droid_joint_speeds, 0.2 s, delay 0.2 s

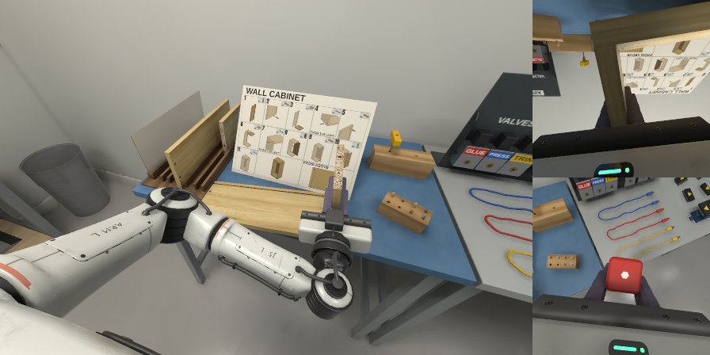R joints 113 73 -89 113 -103 98 -114, 481 -421 275, 43 -25 -87, -50 -86 0, 42. L joints 60 9 -100 102 -31 -99 -75, 552 -16 148, 100 3 0, -3 99 -15, 16. Torso joints 396. Base. Camera 150 27 503, 70 24 -68, 33 -94 0

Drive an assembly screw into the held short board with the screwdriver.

[0.00, 0.00, 0.00, 0.00, 0.00, 0.00, 0.00, 0.75, -0.09, -0.12, -0.11, -0.29, -0.04, 0.07, -0.02, 1.00, 0.000, 0.000, 0.000, 0.00]
